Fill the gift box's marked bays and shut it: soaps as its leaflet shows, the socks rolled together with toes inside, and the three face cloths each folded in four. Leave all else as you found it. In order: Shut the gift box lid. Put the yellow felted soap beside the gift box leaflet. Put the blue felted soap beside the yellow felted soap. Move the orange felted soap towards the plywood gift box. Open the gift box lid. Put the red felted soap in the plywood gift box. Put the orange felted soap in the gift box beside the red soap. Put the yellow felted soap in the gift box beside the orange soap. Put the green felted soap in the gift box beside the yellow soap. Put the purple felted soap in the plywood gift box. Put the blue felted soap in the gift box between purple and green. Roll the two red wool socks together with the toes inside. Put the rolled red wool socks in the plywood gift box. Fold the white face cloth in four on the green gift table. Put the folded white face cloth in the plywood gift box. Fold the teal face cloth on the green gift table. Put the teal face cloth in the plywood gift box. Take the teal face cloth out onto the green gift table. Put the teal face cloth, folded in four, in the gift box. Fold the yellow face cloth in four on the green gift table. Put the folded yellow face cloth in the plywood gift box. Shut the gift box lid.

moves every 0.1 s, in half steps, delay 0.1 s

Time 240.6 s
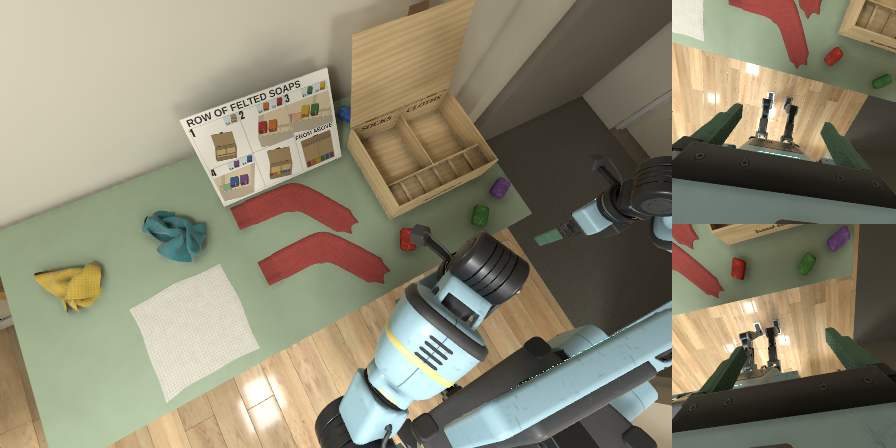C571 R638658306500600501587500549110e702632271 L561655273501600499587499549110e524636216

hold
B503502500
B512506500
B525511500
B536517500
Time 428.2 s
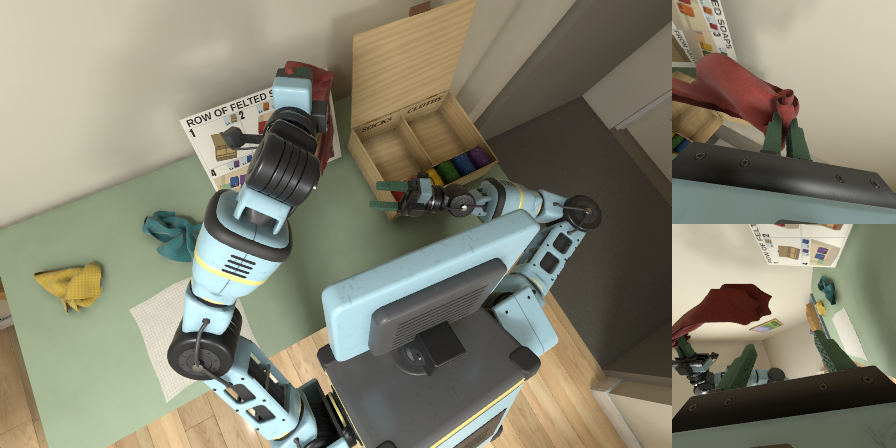C571 R546693335400500502499599484080e678693325 L501612352510534594494406535008e467645251

R500500500605498502500
R501502502604500500500
R500498500607500501500
R499500498600500499500
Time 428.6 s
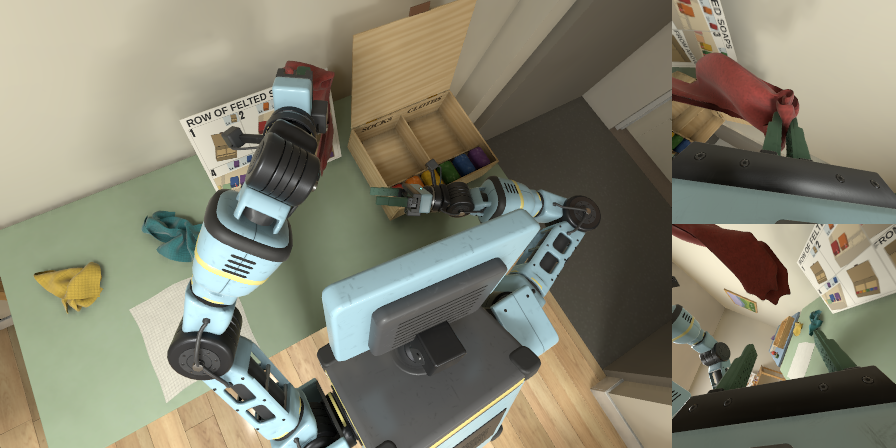C571 R546692335400500501501573569080e678694325 L501612352510534594494406535008e467645251

R498502494562498498500e497508503 Le498500501
R496500500523502497500e495522504 L501502502500498500500e498500501
R495498509505508496500 L503504501
R496496510503510497500 L503504503500498500500
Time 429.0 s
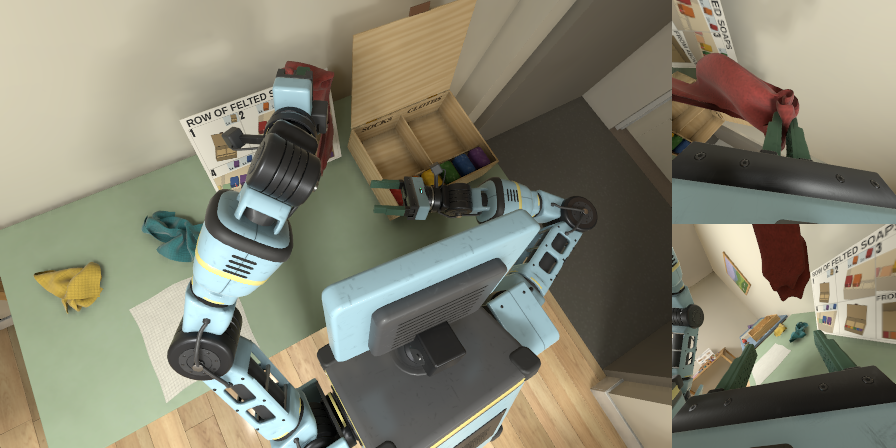C571 R545692335400502502502540591080e677696326 L501613352509534594494406535008e467645251

R497496508505510496500
R492496512508514492500 L502504504500496500500
R485492517514520487500 L505510507499492498500e506504508
R482490519517524484500 L508512508499492498500e505508513
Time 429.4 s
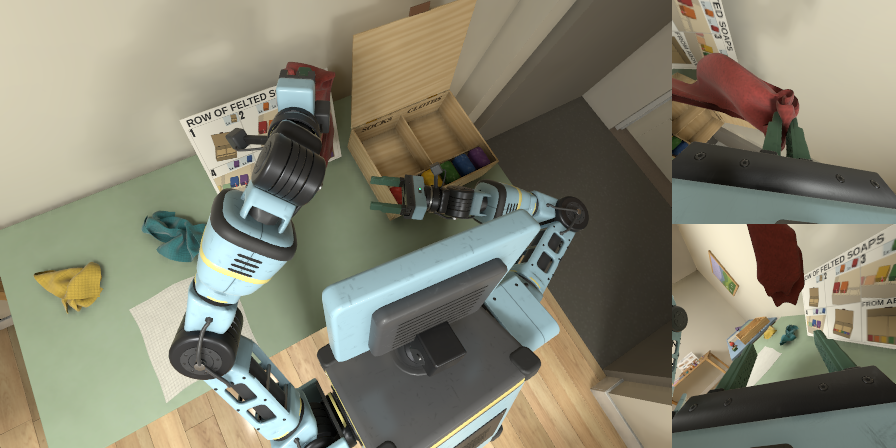C571 R544692337401505509511537592080e675700327 L502613353508534594494406535008e467644251

R481488517517524484500 L506512508499492498500e505508513
R483488516517524484500 L503510507502492499500
R484490513519524483500 L506510508502492499500
R483490511518524481500e444480532 L506512508499492498500
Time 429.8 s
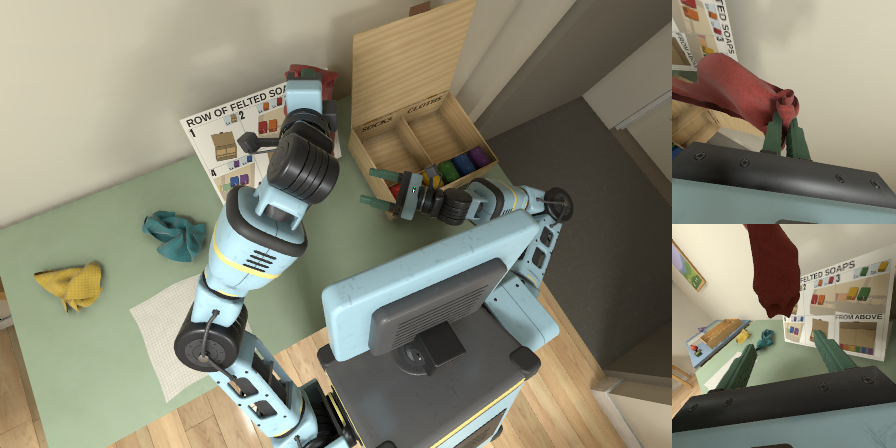C571 R540689341405515529531522592080e667701334 L503616354502535594491407535008e468646254

R483492511516524482500 L508512508499492498500
R484492509515524485500 L505510507499492498500
R485490506513526484500 L505510507499492498500
R484492504505528485500 L505512507500492500500
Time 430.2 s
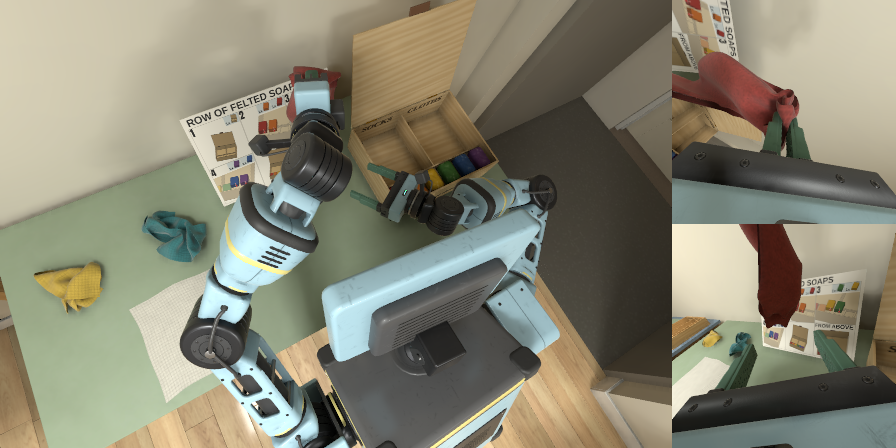C571 R536687343416522550552504585080e654697341 L505619356496536593488407535008e470645255

R484492504496530491500e422462520 L506512508500492500500
R484492503492532492500e422452515 L506512508499492498500
R486492502490532491500 L505510507499492498500
R484494498490532491500 L505510507499492498500
